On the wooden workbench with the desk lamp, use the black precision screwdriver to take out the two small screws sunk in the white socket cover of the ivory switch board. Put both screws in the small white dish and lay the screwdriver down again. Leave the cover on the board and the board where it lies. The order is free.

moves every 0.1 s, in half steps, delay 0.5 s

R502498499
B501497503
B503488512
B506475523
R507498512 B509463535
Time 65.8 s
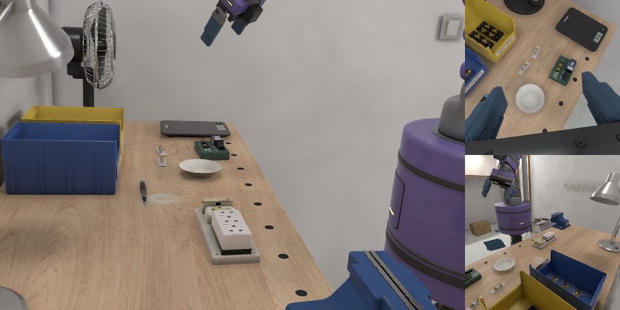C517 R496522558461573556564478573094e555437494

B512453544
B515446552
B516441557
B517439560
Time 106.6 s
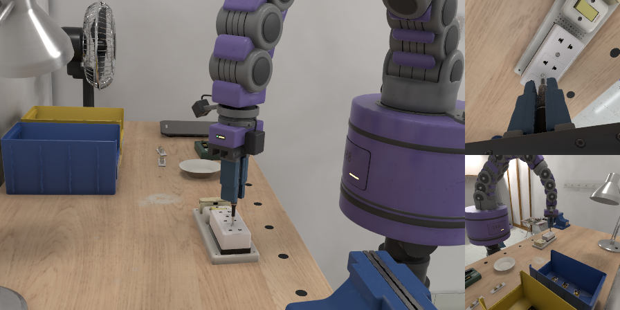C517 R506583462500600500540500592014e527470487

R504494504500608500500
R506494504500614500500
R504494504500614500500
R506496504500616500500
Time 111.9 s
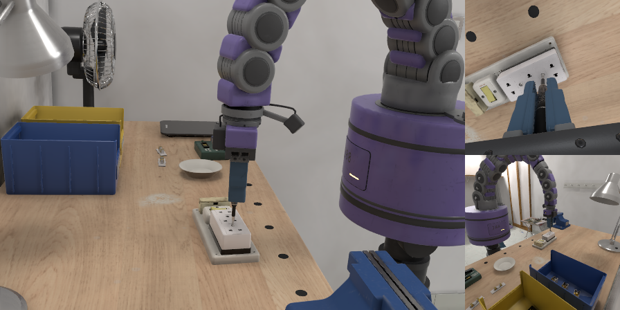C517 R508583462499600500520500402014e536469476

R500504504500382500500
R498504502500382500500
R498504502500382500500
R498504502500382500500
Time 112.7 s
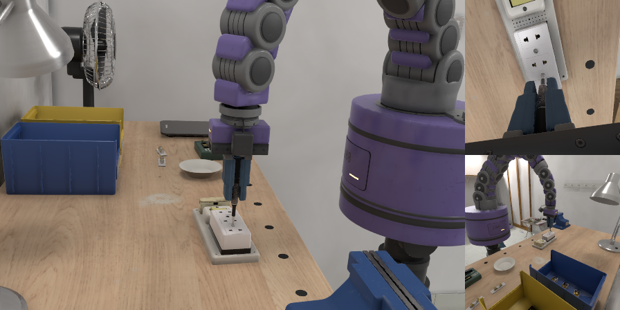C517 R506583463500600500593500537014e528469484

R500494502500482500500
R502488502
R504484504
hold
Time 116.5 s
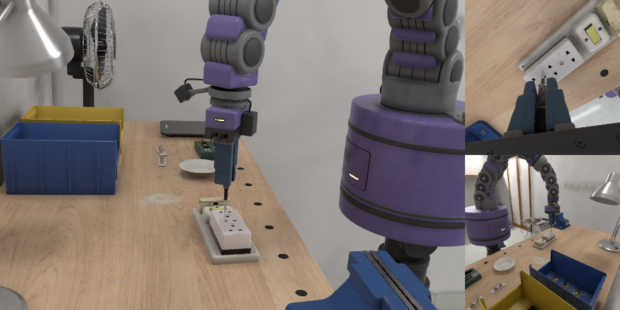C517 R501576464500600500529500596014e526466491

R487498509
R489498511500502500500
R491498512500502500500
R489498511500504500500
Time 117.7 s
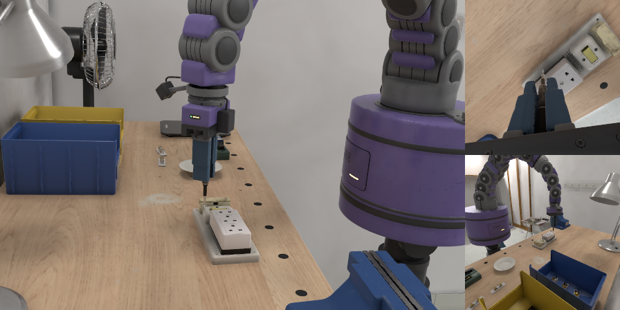C517 R492576468500600500535500594014e521468495

R491500514500504500500
R491498514
R493498516500504502500
R493500516
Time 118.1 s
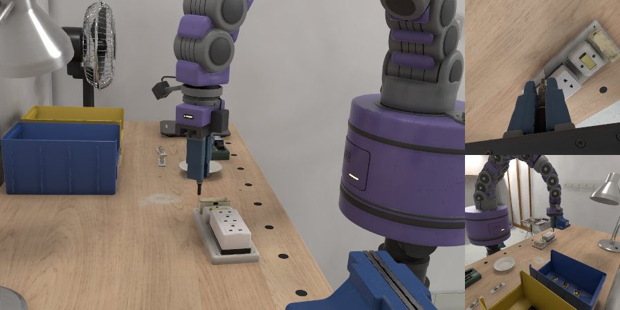C517 R490577471500600500538500593014e520469496

R493500516498502500500
R493500516498504500500
R495500516500504500500
R495500516
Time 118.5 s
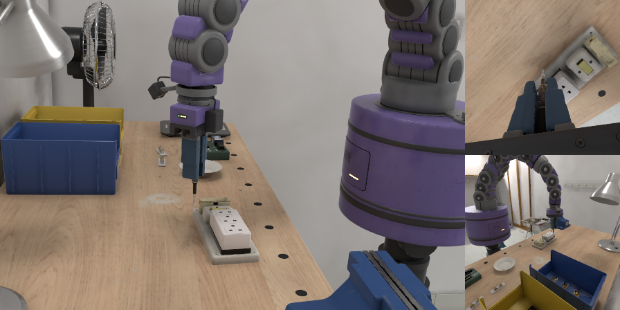C517 R488577473500600500540500592014e518470498

R495498516500502500500
R495498518500504500500
R495498518500504500500
R495500516500504500500
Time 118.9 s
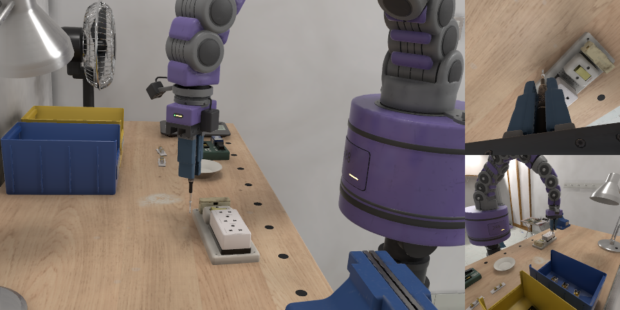C517 R486578476500600500542500591014e517470501

R495500516
R497500518500504500500
R497498518
R497498518500504500500
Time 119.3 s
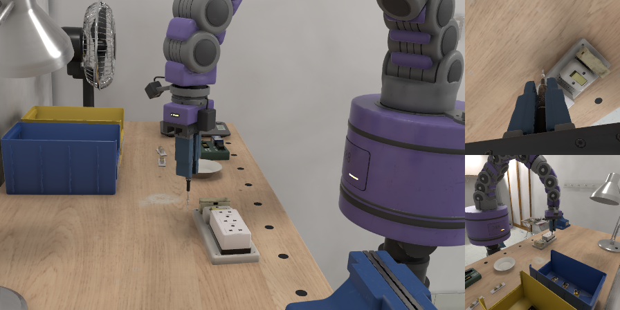C517 R485579479500600500544500590014e516471503

R497498516
R497500516500502502500
R497498518500504502500
R499498518500504500500
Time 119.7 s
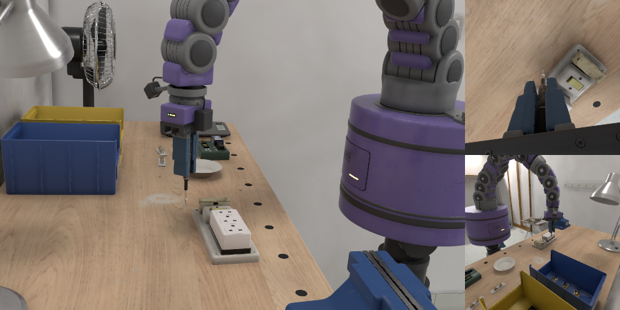C517 R483579483500600500547500588014e515471506

R499498518
R499500518500502500500
R499498518500504500500
R499498518500504500500
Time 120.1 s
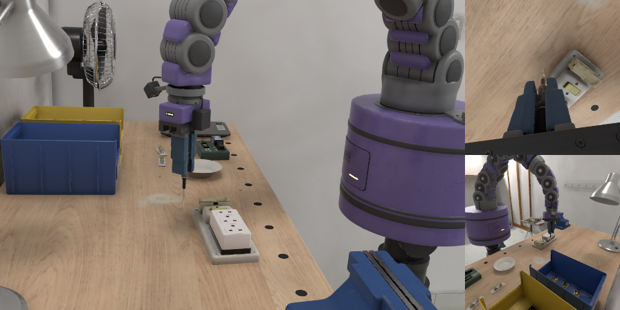C517 R482580486500600500549500587014e514471508

R499498518500504500500
R499498518500504500500
R499498518
R499500518500502500500
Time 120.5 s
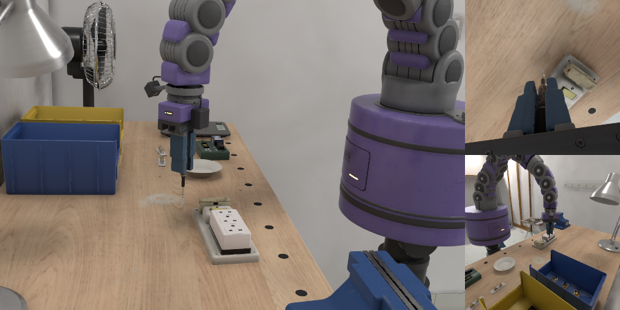C517 R482580489500600500551500586014e514472511

R499498518500504500500
R499498518500504500500
R501498518500504500500
R501498518
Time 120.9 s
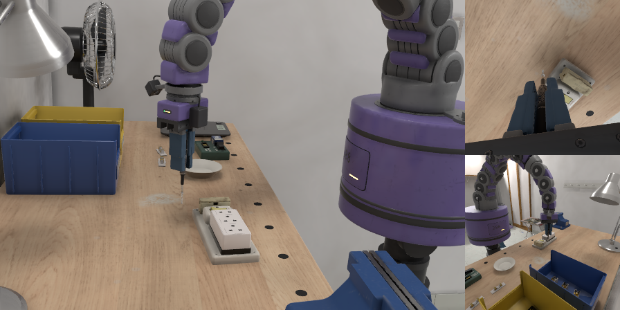C517 R481580493500600500553500585014e513472513

R499498518500504500500
R499498518
R499498518500504500500
R501498518
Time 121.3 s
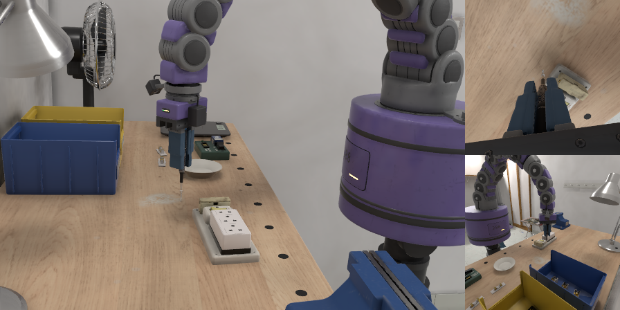C517 R480581496500600500555500583014e513472516

R501498518500502500500
R499498518500504500500
R499498518
R501498518500504500500
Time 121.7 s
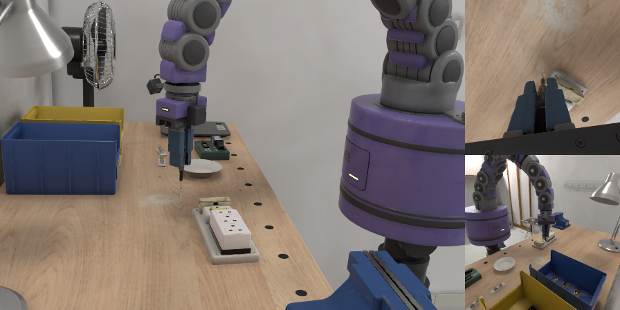C517 R480581499500600500557500582014e512472519

R501496516
R499496514500502500500
R499498514500502500500
R501498512
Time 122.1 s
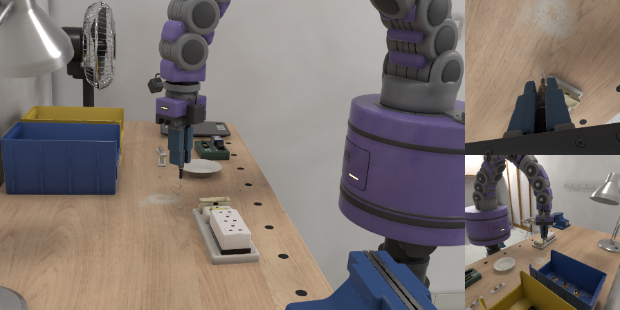C517 R479581503500600500559500581014e512472521

R502498508500502500500
hold
hold
R502496502
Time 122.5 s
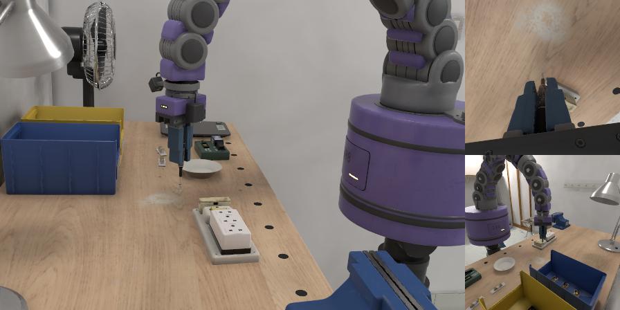C517 R479581506500600500561500579014e512472523

hold
hold
hold
R502496504
R504496508498502500500
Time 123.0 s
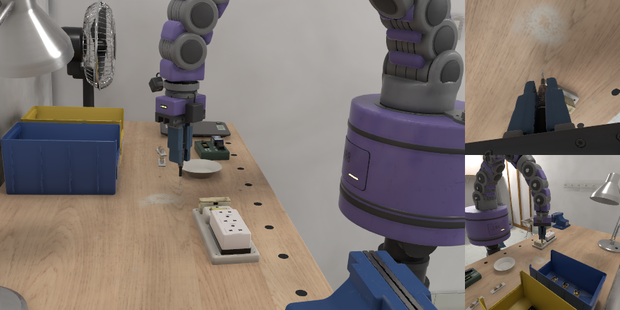C517 R479581506500600500561500579014e512472524

R503498510
R503498512500502500500
R501496514
R503496518500504502500
R503496520
R503496518500504500500
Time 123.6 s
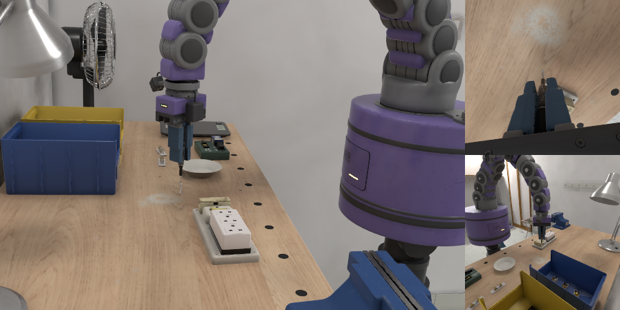C517 R479581508500600500562500578014e512472525

R501496516
R501498518500504500500
R503496520
R503496518500504500500
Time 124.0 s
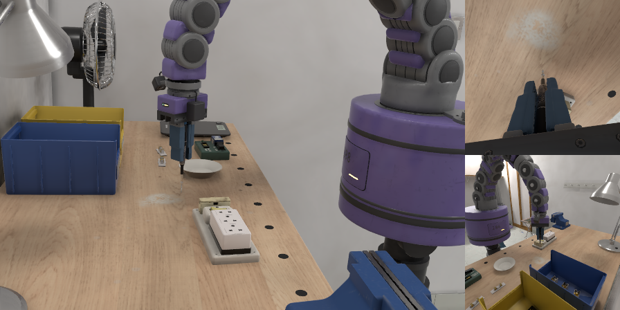C517 R480581511500600500564500577014e512471528

R503496516500504500500
R503498516
R503498518500502500500
R503496518500504500500
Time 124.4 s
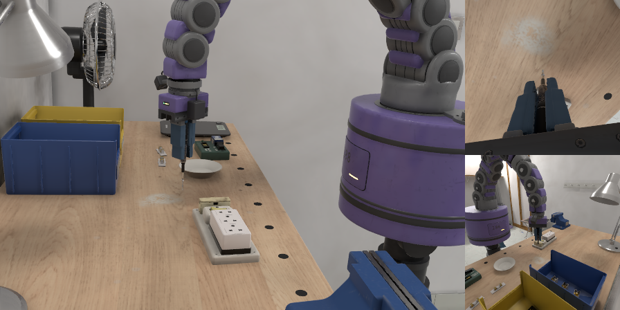C517 R480581514500600500566500575014e512471531

R503496518500504500500
R505498518500504500500
R505498518
R505496518500504500500
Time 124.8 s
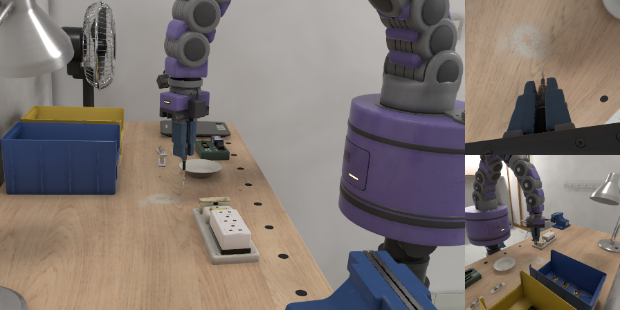C517 R480582518500600500567500574014e512471533

R505496516
R503498516500504500500
R503498518
R503498518500504500500
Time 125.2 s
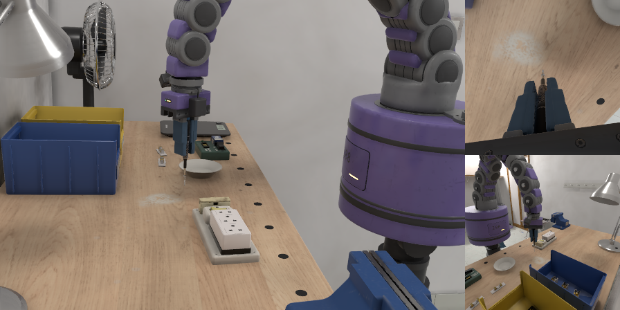C517 R480582521500600500569500572014e512471536

R505496516500504500500
R505496516500504500500
R503496518
R503498518500504500500
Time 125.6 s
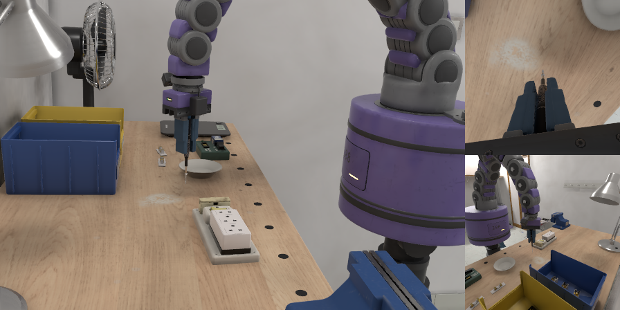C517 R481582525500600500571500570014e513470539

R503498518500504500500
R503498516500504500500
R503496518
R503498518500504500500
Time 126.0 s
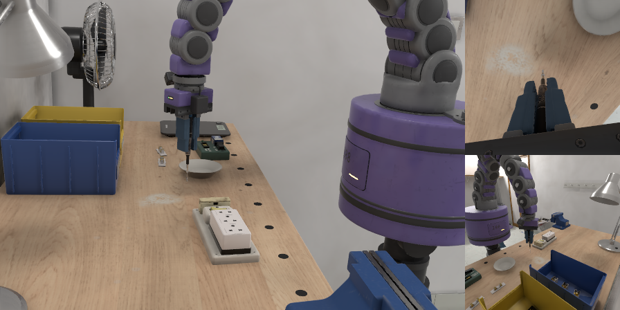C517 R481582528500600500573500568014e513470542

R503498516
R503498516500504500500
R503496516500504500500
R505496518500504500500
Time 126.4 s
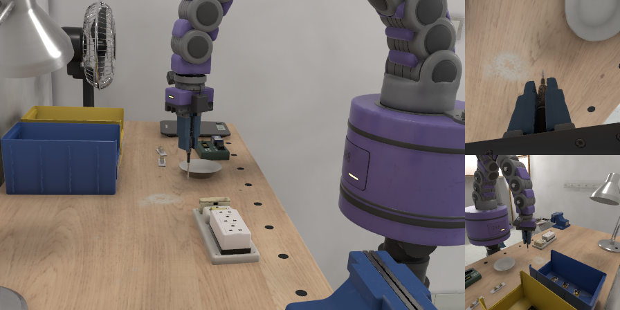C517 R482582532500600500575500566014e513470545

R505498518500504500500
R503498516500504500500
R501498516500504500500
R503498516
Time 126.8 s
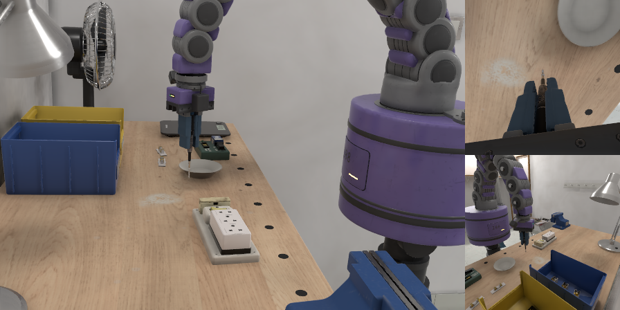C517 R482582535500600500577500564014e514470548

R503498518500504500500
R503496516
R503496516500504502500
R505498516500504502500
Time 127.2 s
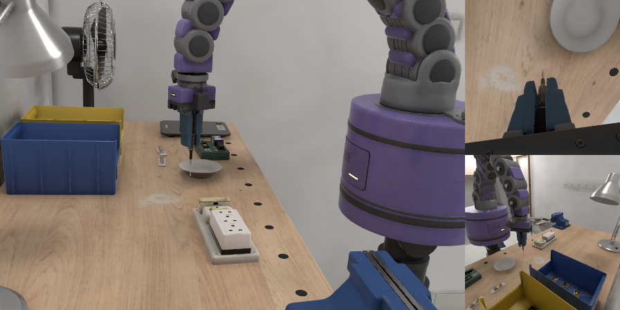C517 R482582539500600500579500562014e514470550

R505498518500504500500
R503498516
R501498516500504500500
R503498516
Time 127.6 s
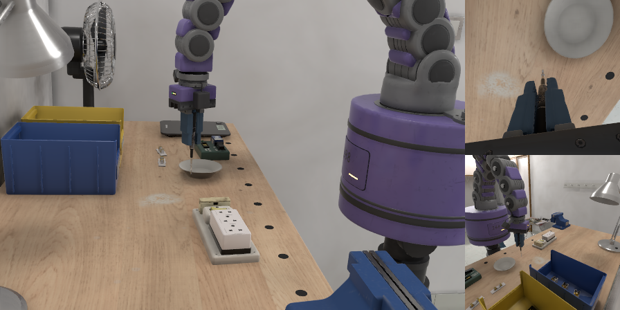C517 R483582542500600500580500560014e515470553

R503498516500504500500
R503496516500504500500
R503496516500504500500
R505498516500504500500
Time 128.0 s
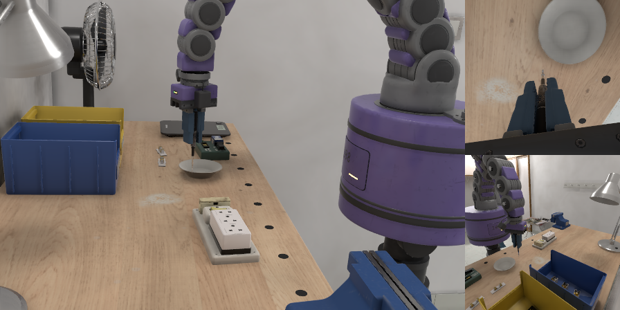C517 R483582546500600500582500557014e515470556

R505498516
R503498516502504500500
R503498516
R503498514500504500500
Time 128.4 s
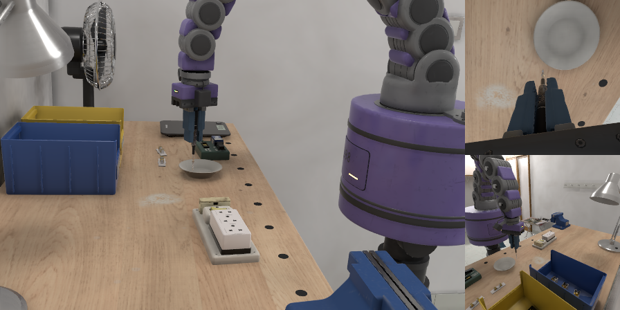C517 R483582549500600499584500555014e516470559

R503498516
R503498516500504500500
R503498516500504500500
R505496516500504500500
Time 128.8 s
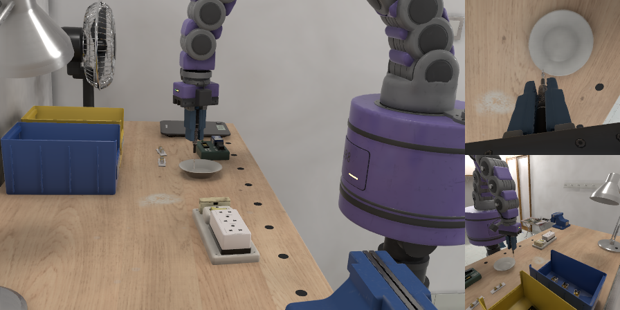C517 R484583553500600500585500553014e516471561

R505496516500504500500
R503498514
R503498512500504500500
R503498510
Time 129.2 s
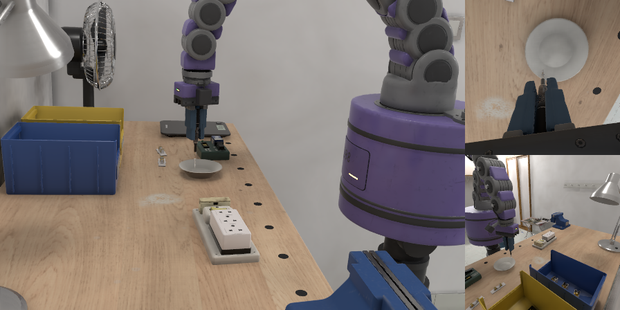C517 R484583556500600500586500550014e517471564

R503496510
hold
R502498502
hold
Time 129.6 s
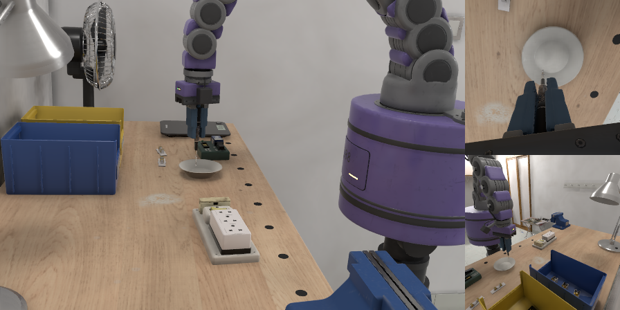C517 R484583559500600499588500548014e518471567

hold
hold
hold
hold
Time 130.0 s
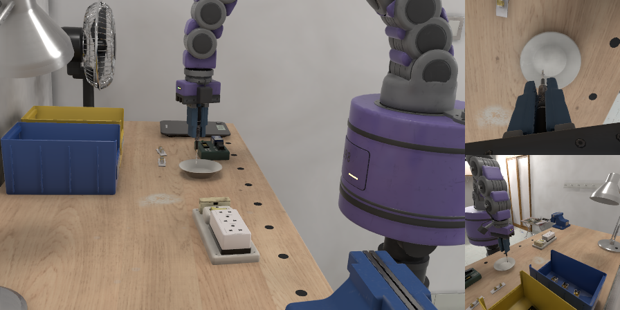C517 R484583561500600499588500547014e518471568

R502496496
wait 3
R504500500
R504504500
R502508500
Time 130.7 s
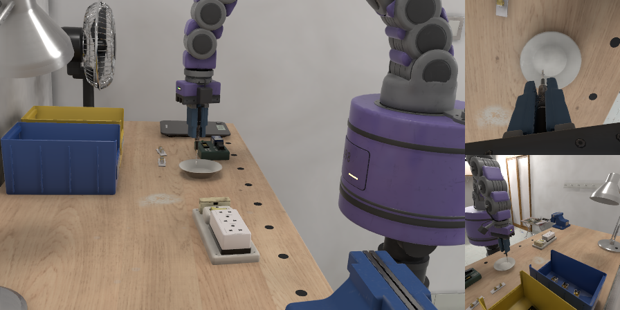C517 R484583560500600499588500548014e518471567

R500510500
R502510500500502502500
R502510502
R502508504
R502506506
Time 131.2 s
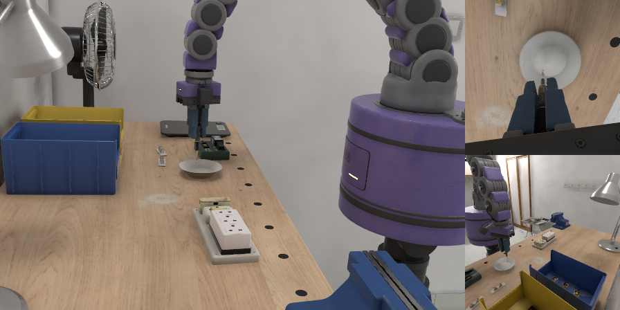C517 R485584561501600499588500547014e517472568

R503504510
R503502514
R503502514
R505502514
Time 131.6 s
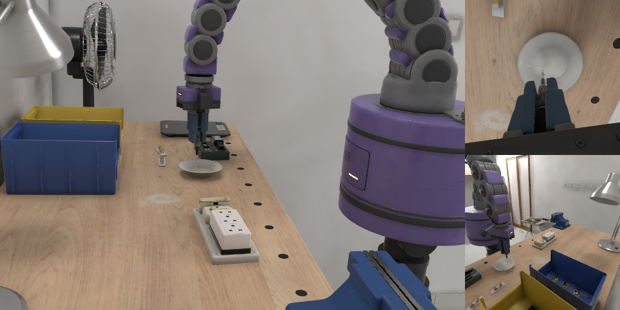C517 R485587561500600499588500547014e517474568

R505504514
R505508512
R503510510
R504514508
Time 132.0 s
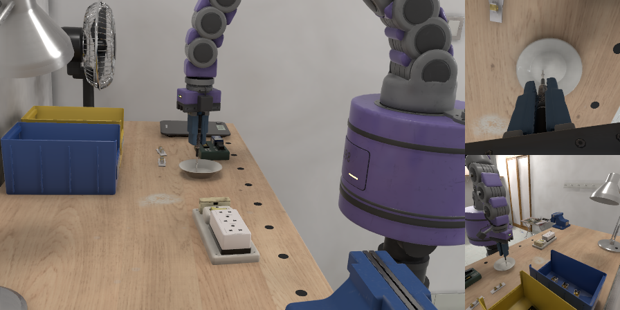C517 R485588564500600499588501547014e517475570

R504512508
R506510508
R506506508
R504500508
